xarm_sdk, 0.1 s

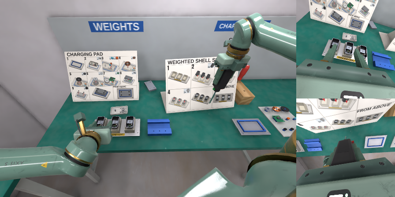R 380 -543 243, 1 2 -100, -33 -95 -2, 42. L 489 -14 136, 77 -35 -53, -42 -91 0, 54. Base. Head -29 44. Camera 138 -40 577, 63 -34 -70, -48 -88 0
right.set_servo_cartesian([380.2, -543.2, 242.6, -179.0, 0.0, -19.0])
right.set_gripper_position(324)
left.set_servo_cartesian([489.0, -13.7, 136.2, -180.0, -57.9, -24.6])
left.set_gripper_position(419)
base.move(0.0, 0.0, 0.0)
head.move(-28.5, 44.5)

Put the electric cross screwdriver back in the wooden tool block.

right.set_servo_cartesian([365.2, -590.7, 242.0, -179.5, 0.1, -26.5])
right.set_gripper_position(245)
left.set_servo_cartesian([488.8, -13.5, 136.0, -180.0, -57.9, -24.6])
base.move(0.1, 0.1, 0.0)
